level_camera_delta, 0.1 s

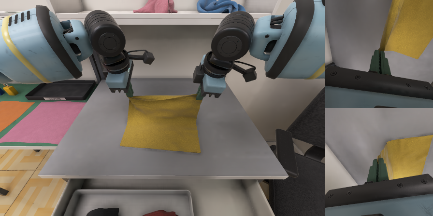R 126 269 362, -7 94 33, -7 32 -94, 2. L -114 271 382, 4 95 31, -5 31 -95, 2. Base. Head 0 42. Camera 523, 0 67 74, 100 0 0

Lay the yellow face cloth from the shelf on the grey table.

R500506481507503496502 L502504489507502502499 B500500500
